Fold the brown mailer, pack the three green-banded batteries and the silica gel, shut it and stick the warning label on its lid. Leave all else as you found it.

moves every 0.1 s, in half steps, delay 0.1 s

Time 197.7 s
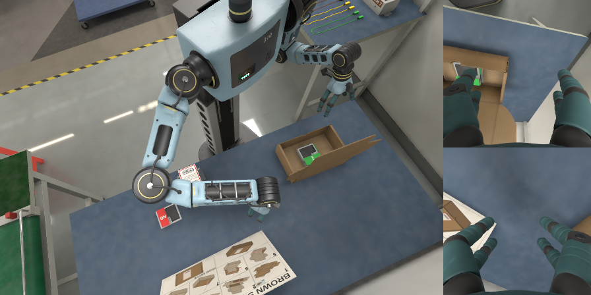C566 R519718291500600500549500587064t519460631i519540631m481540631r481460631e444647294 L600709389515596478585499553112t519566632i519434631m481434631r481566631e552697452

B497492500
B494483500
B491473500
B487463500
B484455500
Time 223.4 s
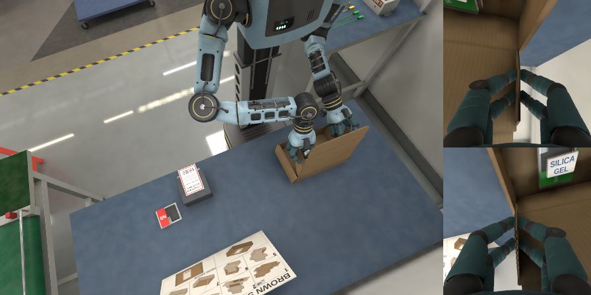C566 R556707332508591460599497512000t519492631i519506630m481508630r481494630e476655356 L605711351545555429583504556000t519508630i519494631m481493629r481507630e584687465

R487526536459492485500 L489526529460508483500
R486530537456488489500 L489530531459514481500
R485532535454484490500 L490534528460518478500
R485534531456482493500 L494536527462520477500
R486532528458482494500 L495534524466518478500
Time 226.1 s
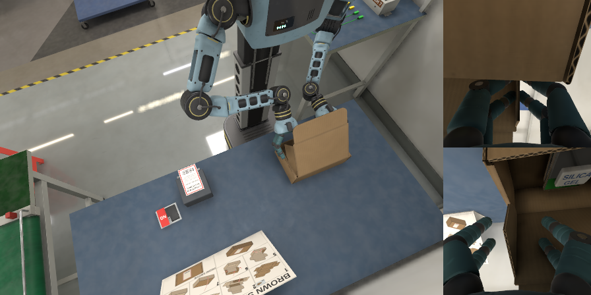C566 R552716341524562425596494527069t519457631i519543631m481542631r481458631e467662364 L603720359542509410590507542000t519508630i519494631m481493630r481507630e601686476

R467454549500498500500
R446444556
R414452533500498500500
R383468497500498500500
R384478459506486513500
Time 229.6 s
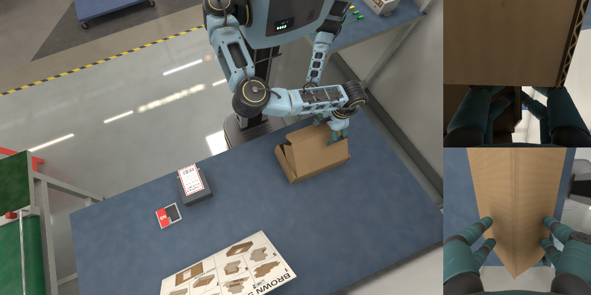C566 R584706355500600498464502593071t519457631i519544631m481544631r481458631e509637350 L603721358542508409590506542000t519508630i519495631m481492630r481506630e601687476

Ri500498500m500499501
Li500517490m500510496r500487494
Lt500496498i500508496m500504498r500494497
Ri500497501m500498501 Lt500501500i500499500m500499500r500501500
Lt500502500i500497500m500497500r500503500
Rm500497501 Lt500504500i500495500m500496500r500504500
Ri500496501 Lt500506500i500491500m500493500r500507500
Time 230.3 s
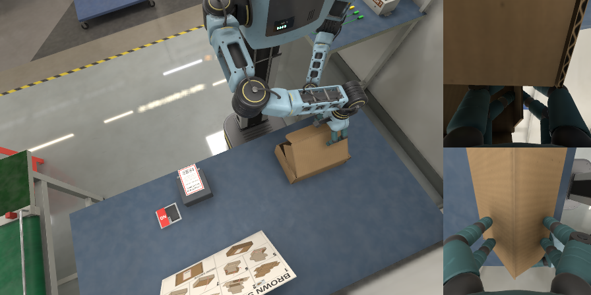C566 R584706355500600498464502593071t519457631i519544631m481545631r481458631e509637350 L603720358542508409590506542002t519511631i519493631m481490630r481508630e601687475

Lm500492501r500507501
Lt500503500m500492501
Rm500496501 Lm500493501
Rm500496500 L491496515
Ri500495500 L481494532r500501500
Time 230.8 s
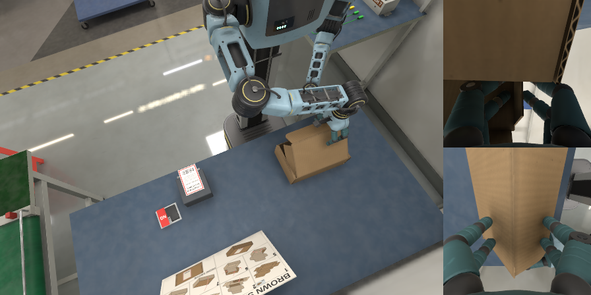C566 R584706355500600498464502593070t519457631i519544631m481544631r481458631e509637350 L603720358541507409591506542016t519516631i519485631m481482631r481515631e602687475

Rm500495500 L468492557503498501500m500498501
Ri500493501 L457492577m500499501
Ri500492501m500492501 L475492587
L508492588501498502500m500501500
Ri500491501m500491501 L548492580m500501500
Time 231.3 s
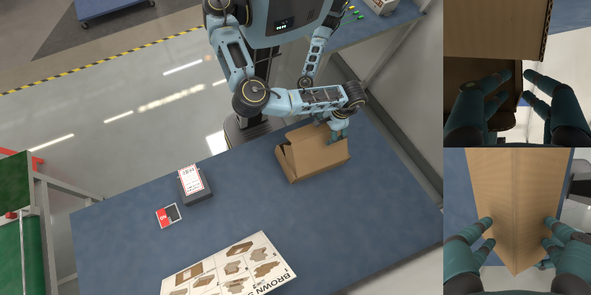C566 R584706356500600498464502593072t519457631i519546631m481546631r481458631e509637350 L599719366542508410590506543016t519516631i519484631m481479632r481516631e601684483

Ri500491501 L582494567m500502499
Rm500493500 L588496551m500503499e559464544
L577500536m500505499
L552500523m500504500
Ri500497500m500497500 L528500514
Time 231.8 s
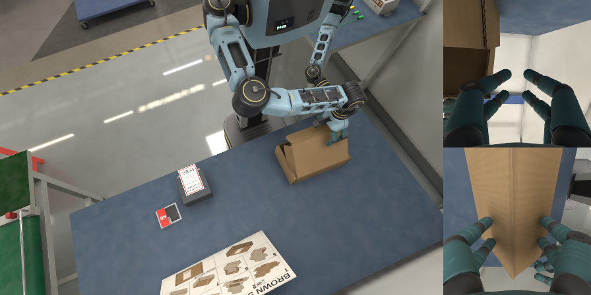C566 R584707355500600497464503593067t519457631i519541632m481541632r481458631e509638350 L609719380542509410590506543016t519516631i519484631m481480631r481516631e611677493

Rm500498500
Ri500498500m500499500
Ri500499500
Rm500499500
Rm500500499
Ri500500499 L509500485511508510500
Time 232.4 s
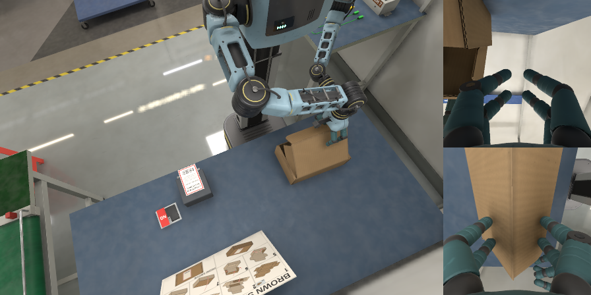C566 R584707355500600497464503593067t519457631i519541632m481540631r481458631e509638350 L614719382543509410590506543016t519516631i519484631m481484631r481516631e613676494

Rm500501500 L524500465527518523500
L535496445538528536500e538488503
Ri500500501 L537490436542536541500e593482479
Ri500500501 L534484428541540543500e658464442
L534486422545544548500
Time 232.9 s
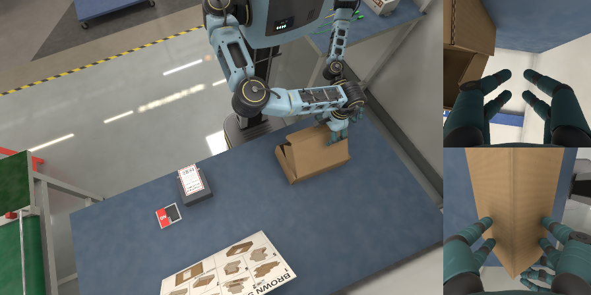C566 R584707355501600497464503593068t519457631i519542631m481542631r481458631e509638350 L620720374527532409593515533016t519516631i519484631m481484631r481516631e618675494

Rm500500501 L538492418553546551500
L543498424556542548500
L550502435553534542500
Ri500499500m500499500 L552502440551528537500
L549508428552522534500
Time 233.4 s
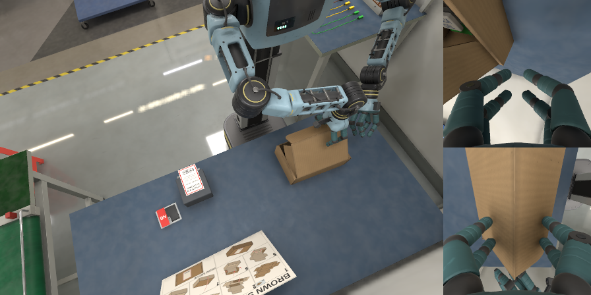C566 R585707355500600497464503593070t519457631i519543631m481543632r481458631e509638350 L625720359488562422592536515016t519516631i519484631m481484631r481516631e655660470

L544514406556520534500
Rm500499499 L527522386562520532500
L497532368564518531500
L462536368562516527500
L426536390550514520500
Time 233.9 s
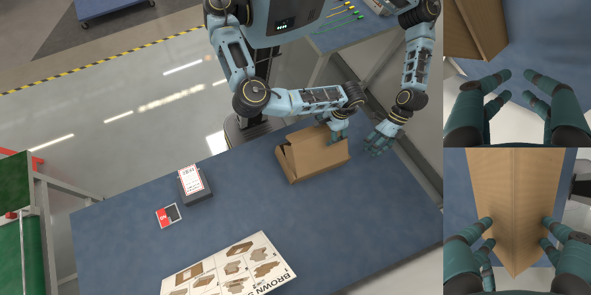C566 R584707355500600497464503593070t519457631i519543631m481543631r481458631e509637350 L632726340466581453585548521016t519516631i519484631m481484631r481516631e659653441

L400536421537510510500
Ri500498500 L390536448528508503500
R497504499495502498500 L397534469524506500500
R497512497484502494500m500498501 L422526492523504503500
R497524497474504490500 L448518512521502504500
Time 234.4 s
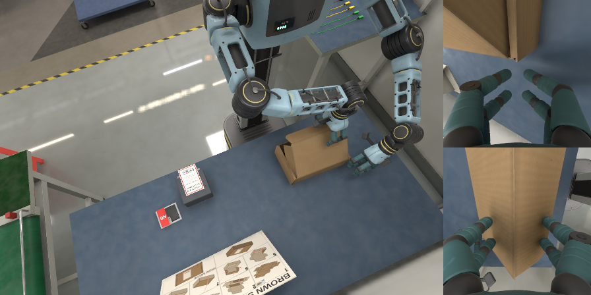C566 R584707355501600496464504593070t519457631i519543631m481543630r481458631e509637350 L614733326458587476584548526016t519516631i519484631m481484631r481516631e639657413

R497534497468502488500i500498500 L472510516517500504500
R497540499468502486500 L486504513510500502500
R496542502471500489500 L494500507
R496542502476500489500
R496544502482500493500i500497500m500497500
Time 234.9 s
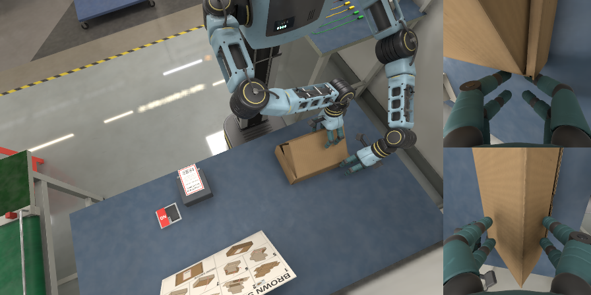C566 R584713355507597478466523591070t519457631i519543631m481544631r481458631e508639350 L609735328456588484583547530016t519516631i519484631m481484631r481516631e634657408

R496544502487500495500
R497542503
R494540507
R491538515502500499500
R490534522507500501500r500501501
